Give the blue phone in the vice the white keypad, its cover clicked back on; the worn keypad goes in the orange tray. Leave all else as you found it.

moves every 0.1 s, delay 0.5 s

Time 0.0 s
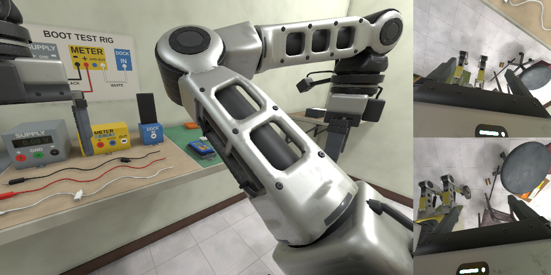C519 R562541328500600500570500572110e493499313 L441530300500600500569500572110e426488230 E454519

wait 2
R502501497499500500500
R505501493497501499500
R508501489494502498500e503507510
R510502485492503498500e505511515
R512502480490504497500e507512516
R514500474488505497500e509513518
R514498470486506497500e512515520
R514496466484507497500e514518522
R512492462482509497500e516522524
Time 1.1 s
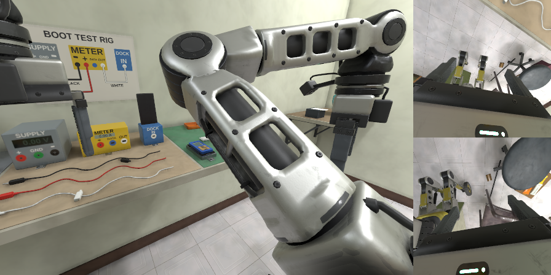C519 R565542324502600494571503570110e494500315 L441530300500600500569500572110e427488230 E454519

R508487458480510497500e519526525
R503483456479512497500e522529525
R497478456479514498500e526530524
R490473458479516499500e531532523
R481469461479519499500e534533520
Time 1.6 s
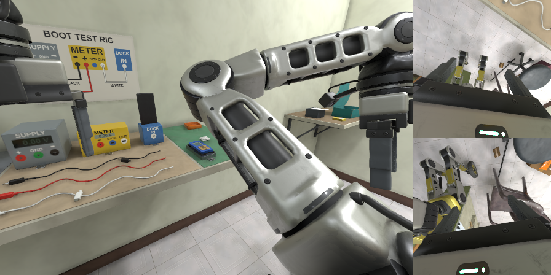C519 R572541309505595469579516560110e499508325 L441530300500600500569500572110e426488230 E454519

R472466466479521499500e538534517
R463464473481524500500e542533514
R455465483483526499500e546533510
R447469494485528498500e548531505
R441475506489530497500e551526501
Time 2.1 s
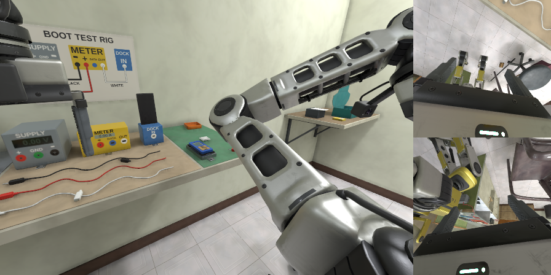C519 R570529286495576436591530528110e512523338 L441530300500600500569500572110e426488230 E454519

R439484518492532496500e553523495
R440493529496533493500e553516491
R443504540499532490500e551511487
R450515547502530487500e553506482
R463524547503525485500e548502480
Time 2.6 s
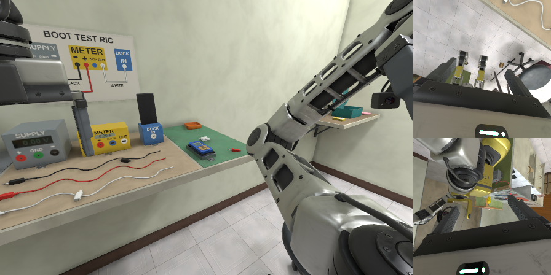C519 R547512276463555425593528475110e535540345 L441530300500600500569500572110e426488230 E454519

R478527536501515485500e542499479
R489523522498504488500e532498482
R494518511496498491500e524494484
R496514505494496492500e520492486
R496513502494495493500e516489488
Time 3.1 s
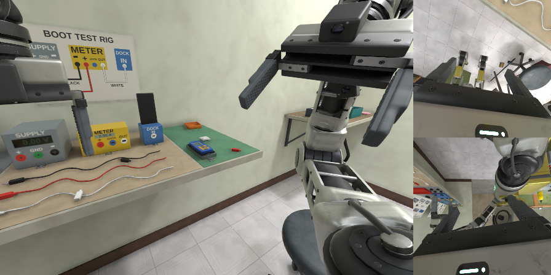C519 R518513295438563453568512427110e563547339 L441530300500600500570500572110e427488230 E454519

R495513502494494494500e514487490
R495512502494495494500e512485490
R495512501494495494500e510484491
R494512501494495494500e506483494 Le500499500
R494511500494495495500
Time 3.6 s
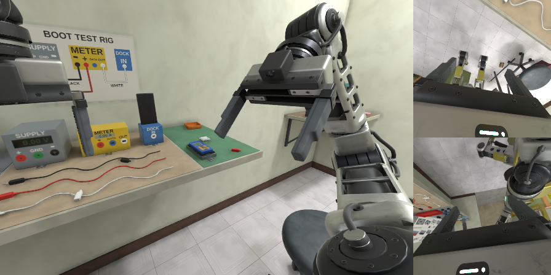C519 R512524304451571450566494425110e579545330 L441530300500600500569500572110e426488230 E454519

R493511500494495495500
R493510500495496496500
R494510500495496496500e498486499
R495510500495497496500
R495508500496497497500
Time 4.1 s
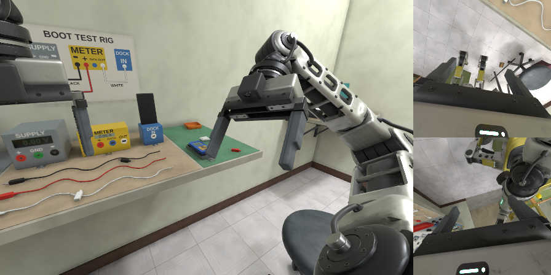C519 R510530305464570438572478434110e585537325 L441530300500600500569500572110e427488230 E454519

R495507499496497497500
R496507499497497498500
R496506499497498498500
R497505499498499498500
R498504500498499499500
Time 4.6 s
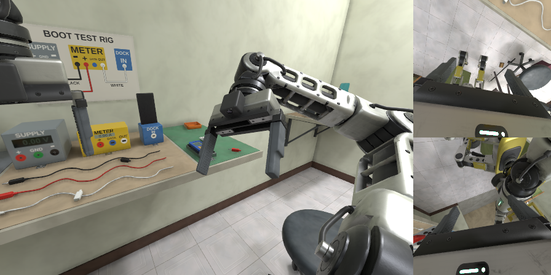C519 R506536304475566429574466442110e584528324 L441530300500600500569500572110e427488230 E454519

R499503500
hold
hold
hold
B501500497
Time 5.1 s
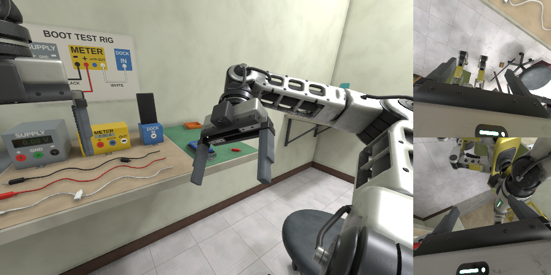C519 R504539304480563425575460447110e582522324 L441530300500600500569500572110e427488230 E454519

B502500490
B504500481
R500500500 B506500471
B508500461
L501500501 B510499452
R501500500 B512499444
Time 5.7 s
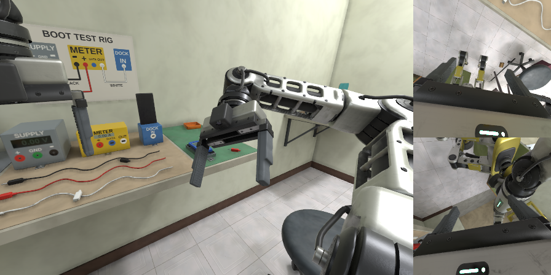C519 R504539304480562424575460448110e581522324 L441530300500600500569500572110e427488230 E454519

B513499438
B514499432
B515499427
B516499423
B516499420
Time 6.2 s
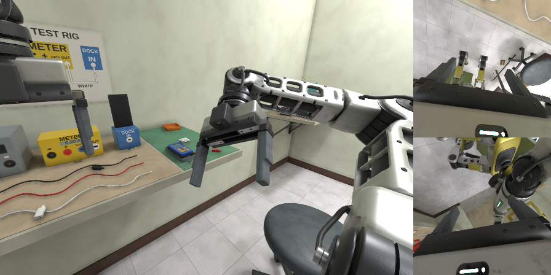C519 R504539304480562424575460448110e580522325 L441530300500600500569500572110e427488228 E454519

B517499419
B517499419
B517499420
B516499422
B515499426
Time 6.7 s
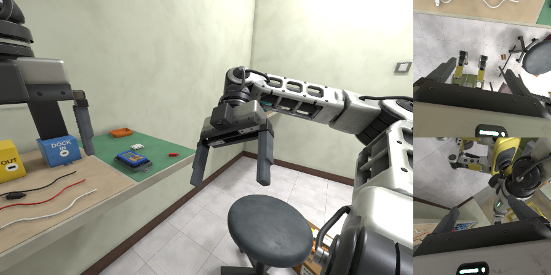C519 R504539304480562424575460448110e579522326 L441530300500600500569500572110e427488228 E454519

B514499430
B513499436
B512499443
B510499451
B509500459
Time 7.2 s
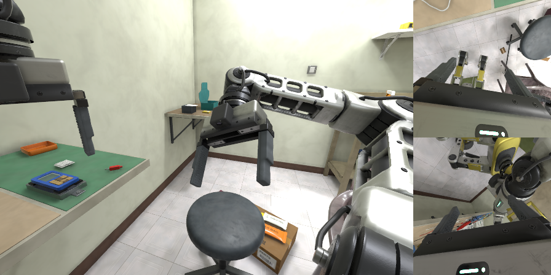C519 R504539304480562424575460448110e579523326 L441530300500600500569500572110e427488228 E454519

B507500469
B505500478
L499500499 B502500488
R499500500 B502500498
B509500508
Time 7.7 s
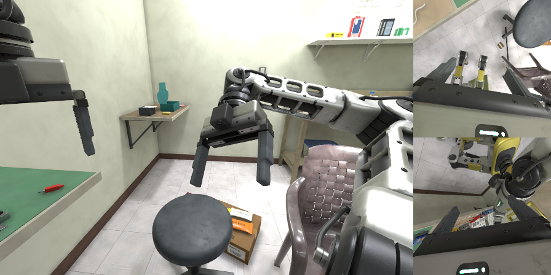C519 R504539304480562424575460448110e580523325 L441530300500600500569500572110e427488229 E454519

B520500519
B531501529
B541502538
B550502545
L498501500 B557502552
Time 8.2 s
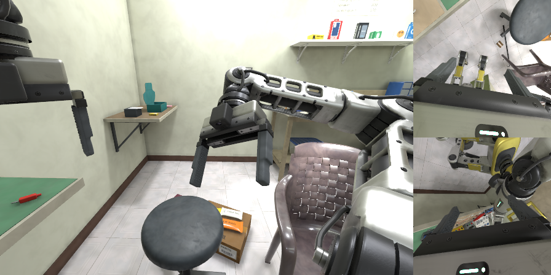C519 R504539304480562424575460448110e582522324 L441530300500600500569500572110e427488231 E454519

B562503558
R499500500500499499500 B565504561
B567504563
R499500500500500500500 B567504563
B565504561
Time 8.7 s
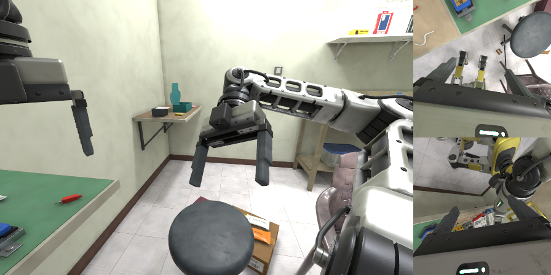C519 R504539304480562424575460448110e586522320 L441530300500600500569500572110e429488230 E454519

R500500499 B561503557
B555503551
B548502545
B539502537
B529501528
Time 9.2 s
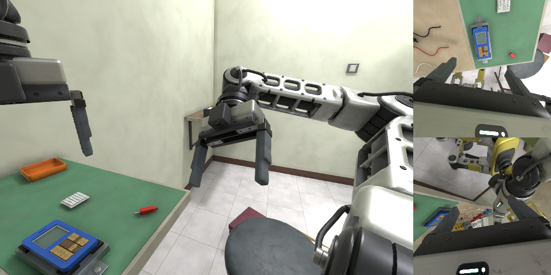C519 R504540304481562424576460449110e586521320 L441530300500600500569500572110e429488229 E454519

B519500518
R502500499 L502499500 B508500508
hold
hold
hold
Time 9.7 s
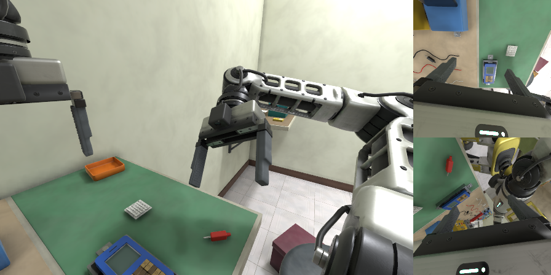C519 R504540304481562424576459449110e584521322 L441530300500600500569500572110e428488230 E454519

hold
hold
E501501
E517513
E545536
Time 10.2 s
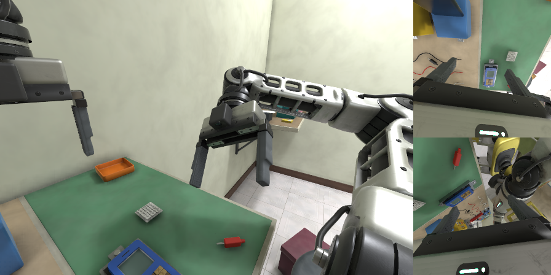C519 R504540304481562424576460448110e581522324 L441530300500600500570500572110e426488230 E454519

E577562
E599579
E600581
E580564
hold
hold
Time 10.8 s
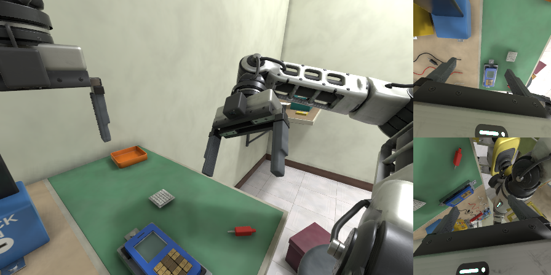C524 R512538303473562426570460441110e591520315 L449528305500600500576500564110e427486238 E460524

hold
hold
hold
hold
hold
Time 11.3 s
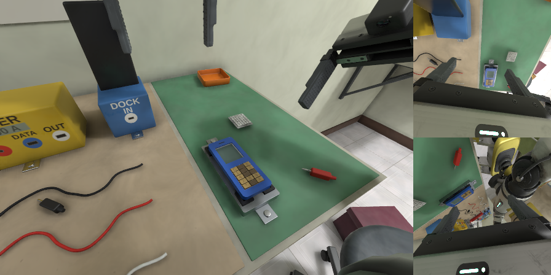C544 R541531292445562444539460417110e618513271 L485521320500600500596500527110e437479267 E484544

hold
Le497504504
Le495508508
R501500500500500500460 L501501499500500500460e495508508
R504501502502499500460 L504502496500499500460e497504504
R510502504505498499460 L508505491500498500462
R519503508509497499468 L516510483500497500500
R527504511513496499500 L524514475500496500500
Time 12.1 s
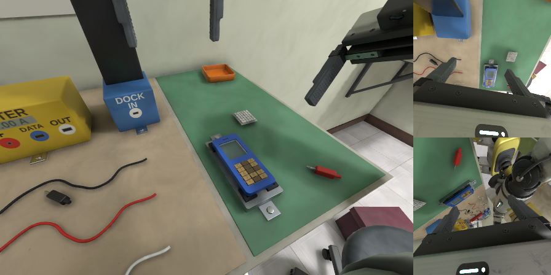C544 R542531292445562444538460417110e619512269 L486521320500600500597500526110e437480269 E485544

R533506514515495498500 L530517469500495500500
R535506514516495498500 L530519468500494500500e510492493
R528505511513495498500 L523516475500495500500e510493494
R518504508509496498500 L516511483499497500500e507497496
R513502506507497498500e501501498 L511508488499498499500
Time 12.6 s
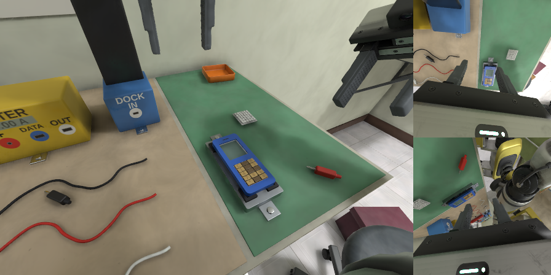C544 R546531293447567448540466415039e620515269 L490523316500600500596500529064e436481270 E485544

R513502506506498499500e502498495 L511508489500497499500
R514502505506498499500e502494492 L511508488500497500500
R518503507508497499500e503489485 L512512487500498500500
R526504511513496498500e503482477 L513521486500498500500
R530504513517495498500e502478472 L512528487500498500500
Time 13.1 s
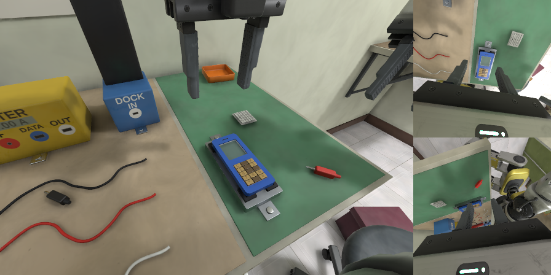C544 R561534300452579461547485413039e622528269 L503531303499600500593500537064e440478268 E485544

R526504512518494498500e501480471 L509531491
R519503510517494497500e500483473 L505528495
R514503508517494497500e499487476 L502522498
R511502507518494498500e500495476 L500513499
R510501507518494498500e500500479 L500506500
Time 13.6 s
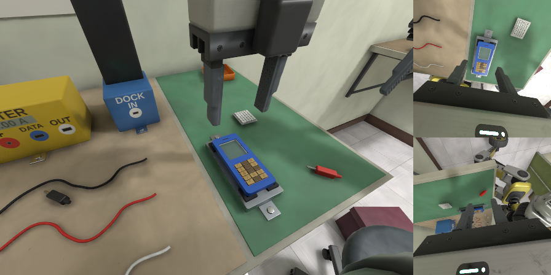C544 R571535304456585472551498414039e623523262 L509538296500600500591500541064e444477267 E485544

R509500507518494497500e500502480
R509501507517494497500e500503480
R508500506517494498500
R507500506517494498500
R507500506518494498500
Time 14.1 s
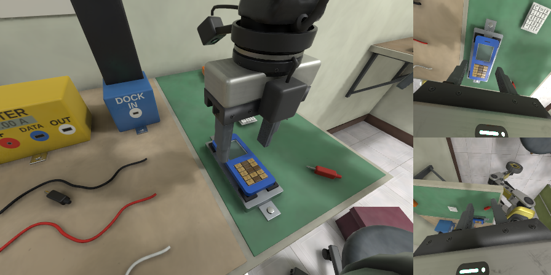C544 R581537309461592497560523424039e623516248 L512551293500600500591500542064e446479269 E485544

R507500506518494498500
R507499506517494498500
R506499505515495498500
R505499504513496498500
R503499503509497499500
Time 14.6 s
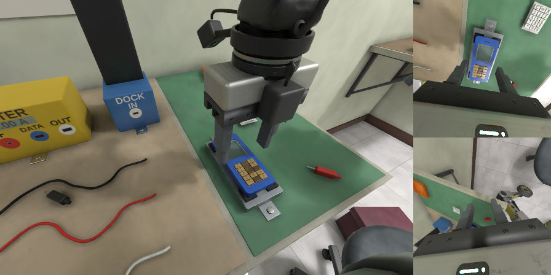C544 R586537313463590522570542442039e623518237 L512552293500600500591500542064e446480269 E485544

R501500502505498500500
hold
R501500500
hold
hold
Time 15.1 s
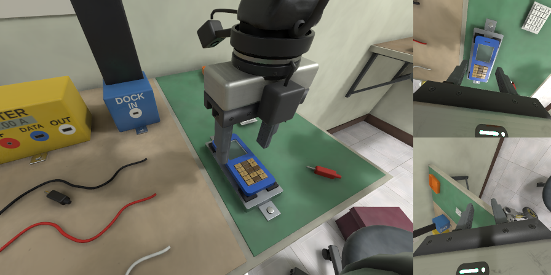C544 R589537316463582545576554464039e622523227 L512552293500600500591500542064e446480269 E485544

hold
L500506500
L500512500
L500516500
L500515500
L500510500
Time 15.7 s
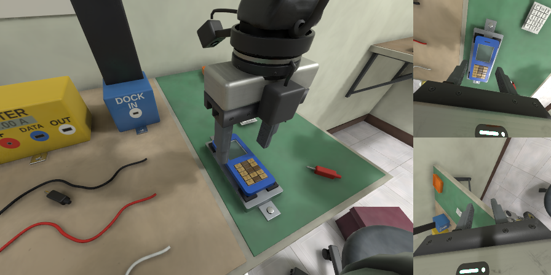C544 R589537316462579548577556468039e622525226 L512552293500600500591500542064e446480269 E485544

L500504500
L500501500
hold
L500500500500500500472
hold
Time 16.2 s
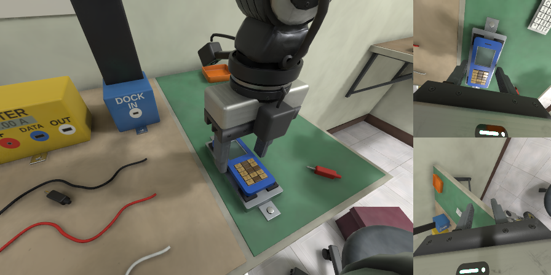C544 R589537316462580548577555468039e622525226 L512558293500600500591500542064e447481271 E485544

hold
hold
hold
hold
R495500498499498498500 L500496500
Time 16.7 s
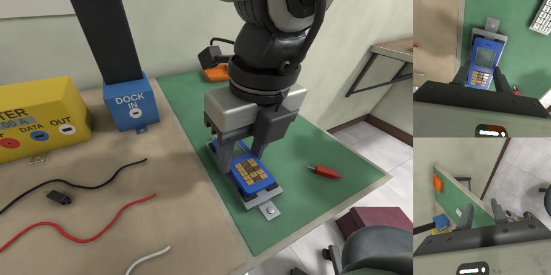C544 R589537316462580548577555468039e622525226 L512559293500600500591500542051e447482271 E485544

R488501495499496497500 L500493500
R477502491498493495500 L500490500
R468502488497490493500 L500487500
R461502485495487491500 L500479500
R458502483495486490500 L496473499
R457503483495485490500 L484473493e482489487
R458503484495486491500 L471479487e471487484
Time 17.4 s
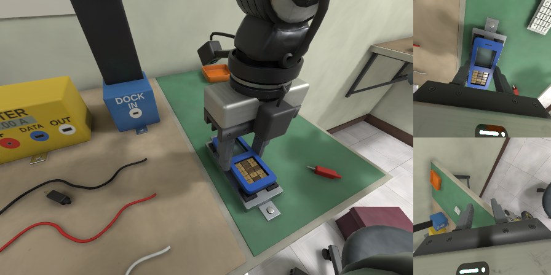C544 R586537315463581545580553470039e622524227 L512557293500600500591500542051e446481271 E485544

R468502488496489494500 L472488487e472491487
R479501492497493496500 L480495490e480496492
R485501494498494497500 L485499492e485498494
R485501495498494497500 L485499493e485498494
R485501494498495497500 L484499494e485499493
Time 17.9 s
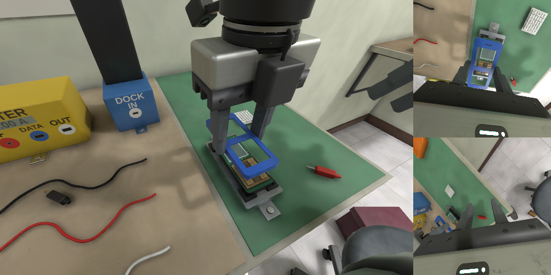C544 R564538306469590530593535488039e624522240 L507545291500600500591500542051e442478267 E485544

R485501494498495497500e476535572 L484499493e484499492
R482501494498494496500e475515555 L481499491e481499491
R479501493498493495500e478496539 L478498489e478499490
R478501491498493494500e480489531 L476498489e477500489
R475501490497491494500e476485532 L473497488e474502486
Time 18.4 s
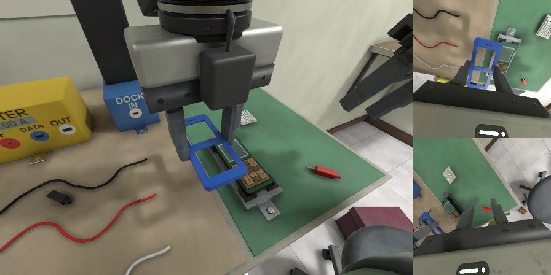C544 R554539302473594522596527499039e623527263 L497542286500600500591500542051e431475262 E485544

R467501487496488492500e465480539 L465497484e466504480
R460501485495486491500e456474541 L459497482e461507475
R457502484495486490500e454467534 L460497482e463509475
R461502484495486490500e457466524 L468497484e470510478
R469502487495486491500e463472516 L478498489e480508485
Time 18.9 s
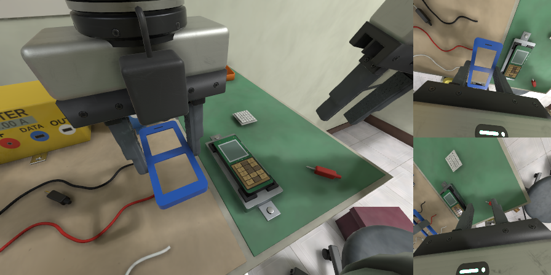C544 R543540298480597516598519510039e611533290 L485541281500600500591500542051e420475257 E485544

R476506490496488493500e472480510 L487499494e489505491
R480515493498493497500e483485504 Le496501497
R484520495499497499500e491490501 L499500500
R491519497e497498501
R497513499
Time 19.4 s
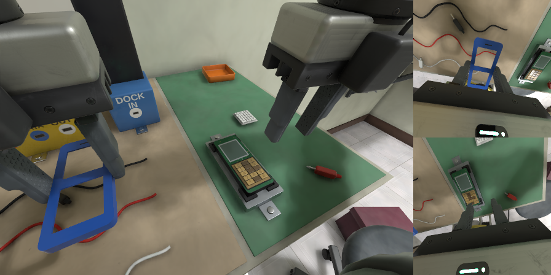C544 R523540290495600504594503534039e589518309 L466540272500600500591499542051e401478245 E485544

R500506500
R500502500
hold
hold
hold
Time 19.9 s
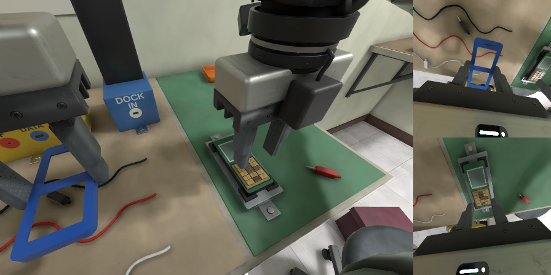C544 R514548287501600500591499542039e579511312 L464540271500600500591500542051e398480243 E485544

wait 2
R500506500
R501513501500501501500
R501516501
R500515500
R500510500
R500505500
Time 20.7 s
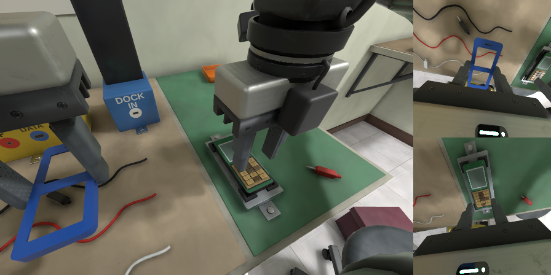C544 R514549287500600500591500542039e580511312 L464540271500600500591500542051e398480243 E485544

hold
hold
R500500500500500500481
hold
hold
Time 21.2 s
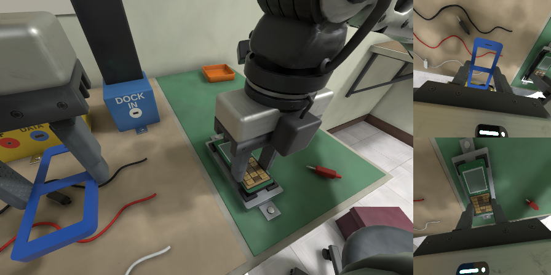C544 R515556287500600500591500541039e581516313 L464540271500600500591500542051e398480243 E485544

hold
hold
hold
R500493500
R500485502
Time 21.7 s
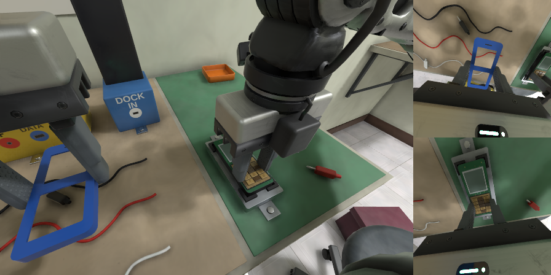C544 R515557287499600500591500541034e581516313 L464540271500600500591500542051e398480243 E485544

R499476509
R498471520e501489496
R497480536501500500500e507488493
R497493549e508491493
R497499555502500501500e505497496
R496500556e499502501 L500500500
R496500555503500501500e494505505
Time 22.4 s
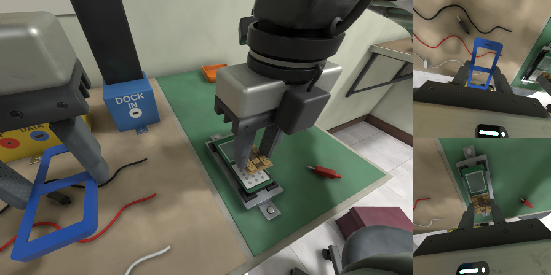C544 R514549290499600500591501542034e581514312 L464540271500600500591500542051e398480243 E485544

R496501555e492500504
R497501556503500500500e490495503
R496500556e486497505
R496500556503499501500e481500508
R496501556e479502508
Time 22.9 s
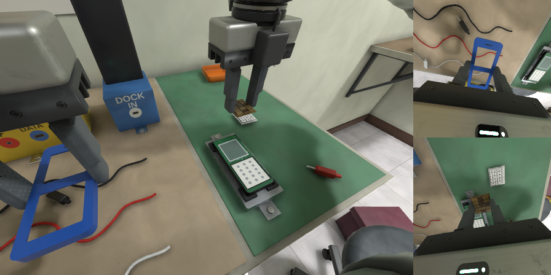C544 R513545317498600501591501541034e583511310 L464539271500600500591500542051e398480243 E485544

R496501556502500501500
R495501555503500501500
R495501554
R496502553503500500500
R496508547
